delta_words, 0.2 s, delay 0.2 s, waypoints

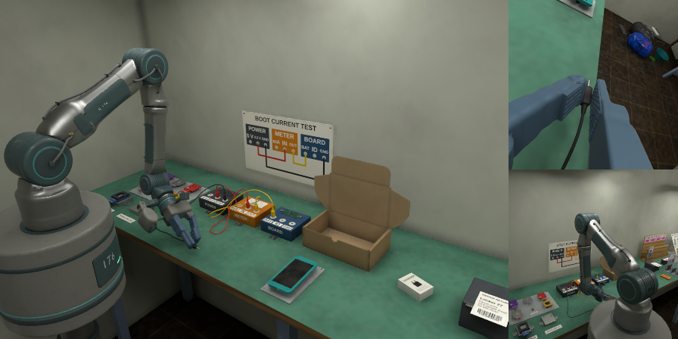R -231 685 1066, 53 56 -64, -68 -18 -71, 10. Base. Camera 1606, -2 39 92, 100 6 0

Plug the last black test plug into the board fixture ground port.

R right 43 up 59 away 13 tipaway 11 cw 8 tipleft 1 close 10 B500500500
